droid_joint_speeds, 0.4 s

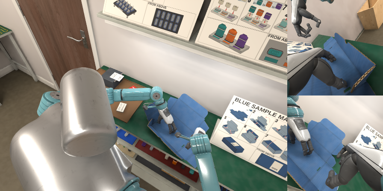R joints 47 46 -40 123 43 -83 51, 489 -182 948, -1 17 -99, 99 11 1, 30, tips 16 16 107, 16 78 107, 6 43 74. L joints 60 13 -57 74 75 -71 -47, 507 -7 847, 1 0 -100, 0 100 0, 78, tips 16 -3 125, 21 -95 125, 6 -99 125. Torso joints 293. Base. Camera 17 -292 1741, 48 46 -75, 72 -69 3

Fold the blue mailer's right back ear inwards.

[0.00, 0.00, 0.00, 0.00, 0.00, 0.00, 0.00, 0.69, 0.000, 0.000, 0.000, 0.000, 0.000, 0.000, 0.000, 0.000, 0.000, -0.01, 0.03, 0.01, 0.03, -0.02, 0.02, 0.03, 0.14, -0.002, 0.012, -0.002, 0.000, 0.000, 0.000, -0.005, 0.009, -0.001, 0.000, 0.000, 0.000, 0.000]
